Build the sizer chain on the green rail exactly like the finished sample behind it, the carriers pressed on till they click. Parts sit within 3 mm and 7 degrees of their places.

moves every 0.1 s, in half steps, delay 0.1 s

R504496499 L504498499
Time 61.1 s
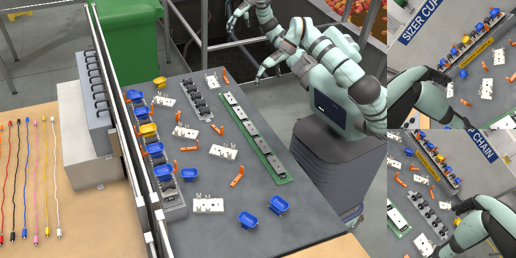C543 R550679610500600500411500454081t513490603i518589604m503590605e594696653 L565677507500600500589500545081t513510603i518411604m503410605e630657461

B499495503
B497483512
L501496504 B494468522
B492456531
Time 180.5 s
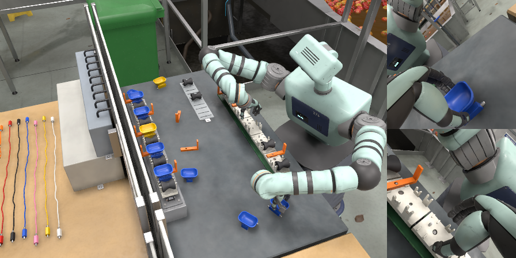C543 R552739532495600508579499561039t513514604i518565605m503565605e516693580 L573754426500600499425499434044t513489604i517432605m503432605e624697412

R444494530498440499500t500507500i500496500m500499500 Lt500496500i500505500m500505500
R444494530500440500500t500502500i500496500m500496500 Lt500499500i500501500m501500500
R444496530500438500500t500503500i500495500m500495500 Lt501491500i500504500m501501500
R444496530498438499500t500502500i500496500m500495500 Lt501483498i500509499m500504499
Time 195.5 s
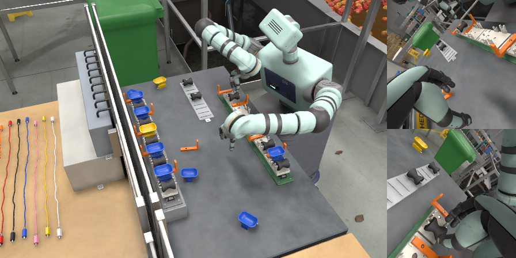C543 R542729562502600501482499598025t513521605i518559605m503558605e510674599 L529727477500600500531500405053t513494604i518428605m503428605e603693469

R474508467499560502500
R474508467499560502500
R472508466500558500500
R472508466498558499500
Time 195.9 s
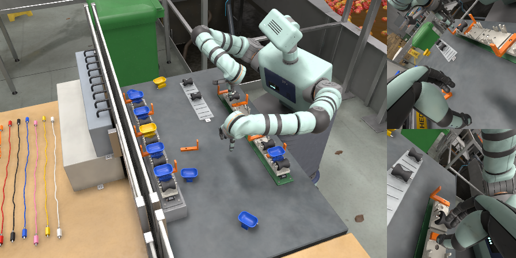C543 R537730555501600501522499598025t513521605i518559605m503558605e506682597 L529727476500600500531500405053t513494604i518428605m503428605e604693469

R474508467497558501500
R474508467499558502500
R474508467499558502500
R472508466499560502500
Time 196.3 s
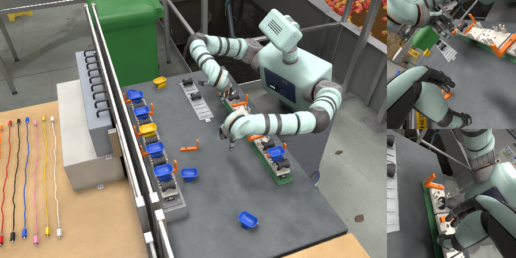C543 R530733547501600500562499579025t513521605i518559605m503558605e502691597 L529727477500600500531500405053t513494604i518428605m503428605e604693469

R472508466500560500500
R474508467500558500500
R474508467499558502500
R474506465499558502500
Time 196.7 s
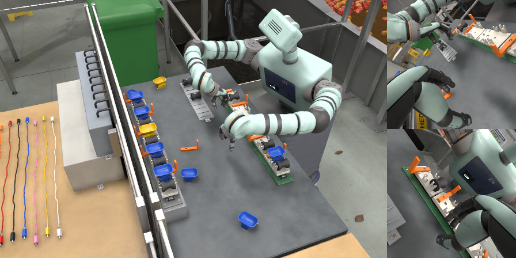C543 R523735538501600500592499538025t513521605i518559605m503558605e499699598 L529727477500600500531500405053t513494604i518428605m503428605e604693469

R474506465499560502500
R474508467497560501500
R472508466498558499500
R472506466500558500500
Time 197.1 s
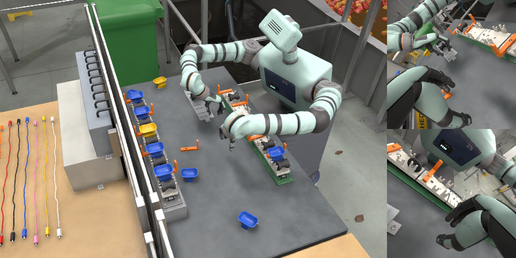C543 R517737531500600500600500499025t513521605i518559605m503558605e497705600 L529727477500600500531500405053t513494604i518428605m503428605e604693469

R474506467499560502500e494530504
R474508465499560502500
R474508465500558500500
R474508467500558500500
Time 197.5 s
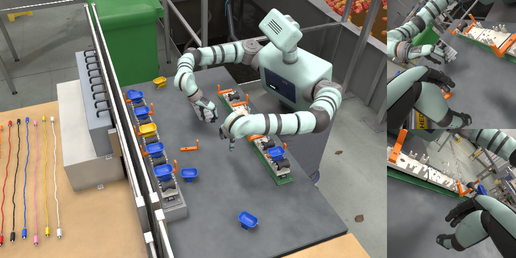C543 R511740523500600500590500455025t513521605i518559605m503558605e496710601 L529727477500600500531500405053t513494604i518428605m503428605e604693469

R474508467499560502500
R474508465499560502500
R474506465499558502500
R474506465499558502500
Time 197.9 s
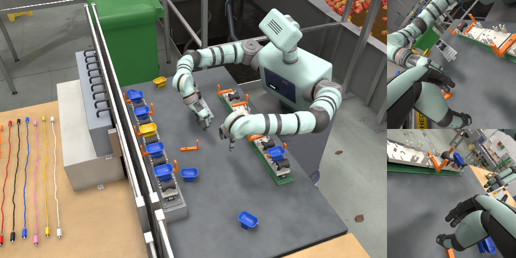C543 R504742515501600501561500421025t513521605i518559605m503558605e496713602 L529727477500600500531500405053t513494604i518428605m503428605e604693469

R474508465499560502500
R476508468499558502500
R482504474499546502500
R488502481499532502500
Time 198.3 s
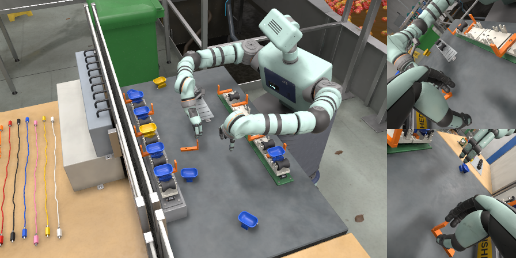C543 R498744507501600501522500402025t513521605i518559605m503558605e496713601 L529727477500600500531500405053t513494604i518428605m503428605e604693469

R495500492499518502500
hold
hold
hold
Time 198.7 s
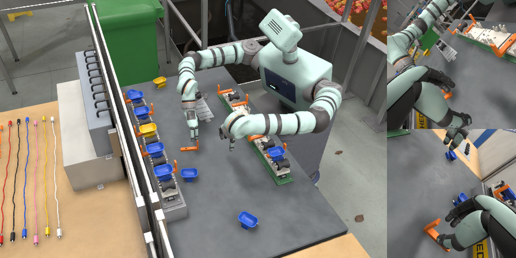C543 R497744505500600500510500401025t513521605i518559605m503558605e496713600 L529727477500600500531500405053t513494604i518428605m503428605e604693469

hold
hold
R503496503
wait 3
R481528489
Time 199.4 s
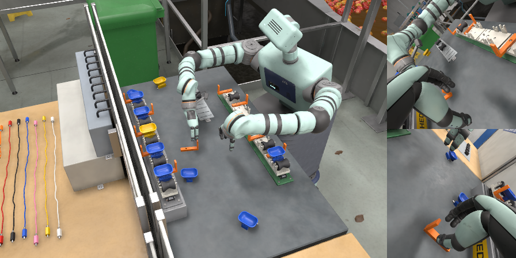C543 R497744505500600500510500401025t513521605i518559605m503558605e496713600 L529727477500600500531500405053t513494604i518428605m503428605e604693469

R460556477
R460554481497500501500
R474536490
R488522498
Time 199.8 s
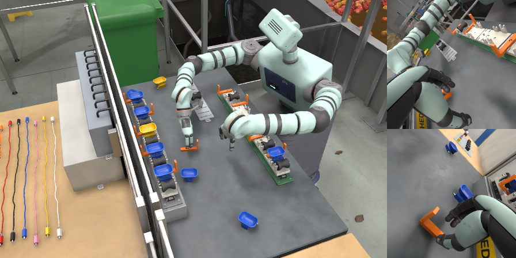C543 R490754501500600500511500401025t513521605i518559605m503558605e498719596 L529727476500600500531500405053t513494604i518428605m503428605e604693469

R499516502
R501514503
R501514503
R501508503
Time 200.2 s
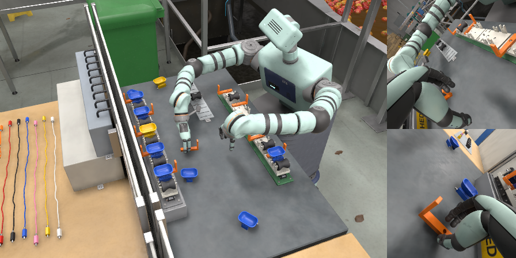C543 R489759501500600499511499401025t513521605i518559605m503558605e498721596 L529727477500600500531500405053t513494604i518428605m503428605e604693469

hold
hold
Rt500504500i500497500m500497500
Rt500506500i500495500m500495500
R503498503i500495500m500495500
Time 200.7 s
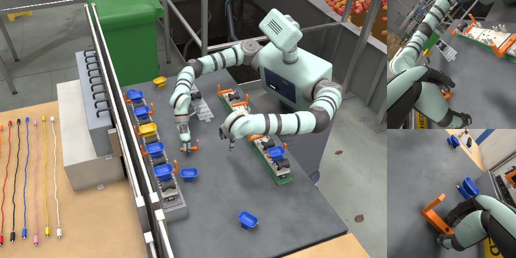C543 R489760501500600499511499401022t513522605i518557605m503557605e498721596 L529727477500600500531500405053t513494604i518428605m503428605e604693469

Rt499505500i500495500m500494500
Rt500505500i500495500m500494500
Rt500505500i500495500m500494500
Rt500501500i500494500m500500499
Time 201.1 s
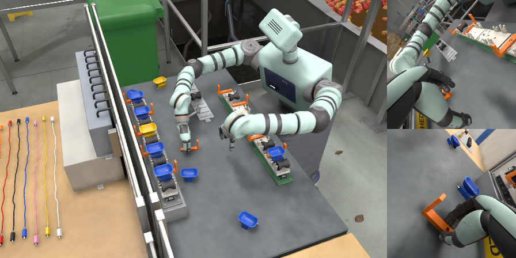C543 R489760501500600499511499401012t513527605i518551606m503551606e498721596 L529727477500600500531500405053t513494604i518428605m503428605e604693469

Rt500506498i499497499m500498499
Rt501513495i499494497m501496498
Rt502520492i499490495m501493497
R501492503i499489496
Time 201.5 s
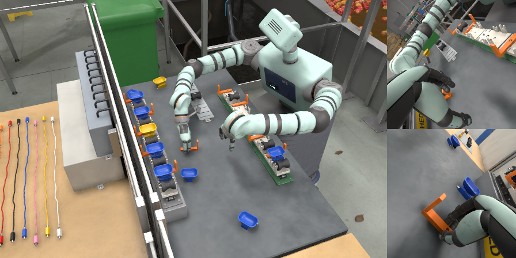C543 R489760501500600499511499401009t513529604i518550605m504550605e498721596 L529727477500600500531500405053t513494604i518428605m503428605e604693469

R503468503500498500500
R508444503500494500500t501517494
R520432509500474500500i500488495
R534434519500454500500
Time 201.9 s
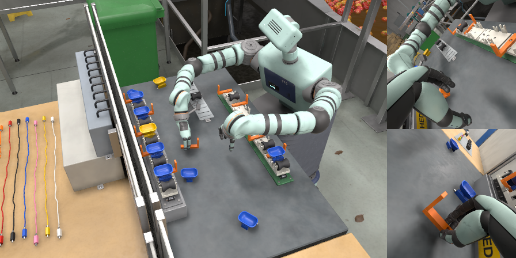C543 R491750502500600500520500402009t513529604i517550605m504550605e498716596 L529727477500600500531500405053t513494604i518428605m503428605e604693469

R540452523500444500500
R544476525500438500500
R546488525501436498500
R546492525503438499500
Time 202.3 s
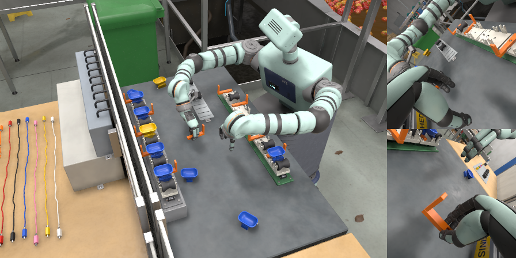C543 R500744506500600499560500420009t513529604i518550605m504550605e499713594 L529727477500600500531500405053t513494604i518428605m503428605e604693469

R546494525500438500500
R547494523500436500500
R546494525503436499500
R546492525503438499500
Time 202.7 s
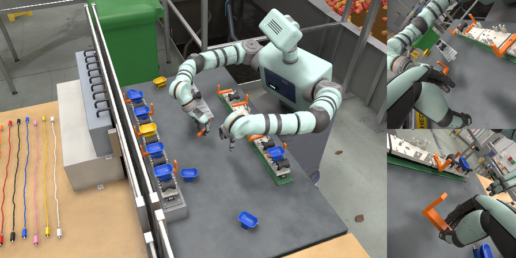C543 R509743511500600500590500457009t513529604i518550605m504550605e501710589 L529727477500600500531500405053t513494604i518428605m503428605e604693469

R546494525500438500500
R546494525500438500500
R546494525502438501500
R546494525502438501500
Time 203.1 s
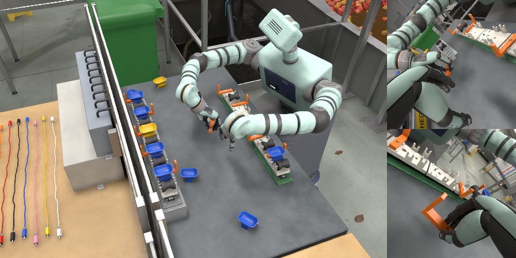C543 R518742516500600500600500497009t513529604i518550605m504550605e505705584 L529727477500600500531500405053t513494604i518428605m503428605e604693469

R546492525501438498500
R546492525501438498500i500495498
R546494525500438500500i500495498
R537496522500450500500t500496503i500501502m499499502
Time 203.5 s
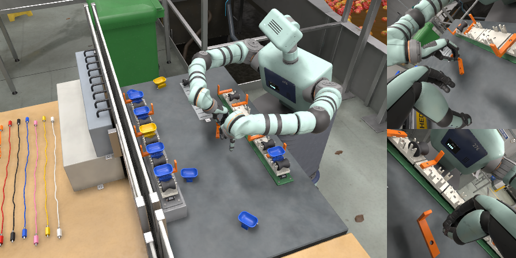C543 R528741521500600500588500548000t512538602i518545603m504545603e510700580 L529727476500600500531500405053t513494604i518428605m503428605e604693469

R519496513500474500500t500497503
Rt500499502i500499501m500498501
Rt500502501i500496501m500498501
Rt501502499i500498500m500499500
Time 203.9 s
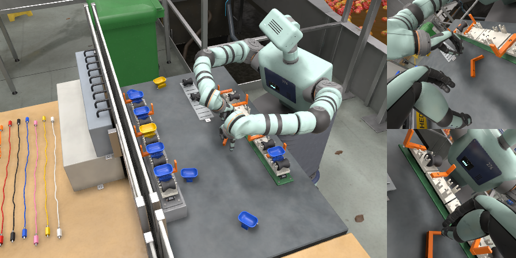C543 R531741522500600500582500558000t512535605i518545605m503543605e511698579 L529727476500600500531500405053t513494604i518428605m503428605e604693469

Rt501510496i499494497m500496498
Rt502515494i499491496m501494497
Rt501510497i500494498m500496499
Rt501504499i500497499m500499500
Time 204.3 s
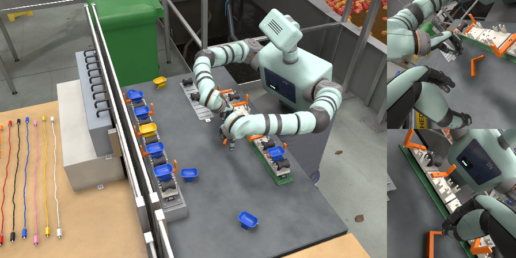C543 R531740522500600500582500558000t512538604i517544605m504541605e511698579 L529727476500600500531500405053t513494604i518428605m503428605e604693469

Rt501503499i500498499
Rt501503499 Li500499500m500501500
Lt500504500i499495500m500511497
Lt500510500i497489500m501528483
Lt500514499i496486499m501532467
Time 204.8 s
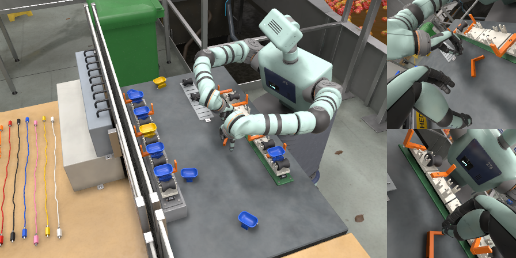C543 R531741522500600500582500558000t512537604i518545605m503542605e511698579 L529727476500600500531500405053t513497605i517422606m504441600e604693469

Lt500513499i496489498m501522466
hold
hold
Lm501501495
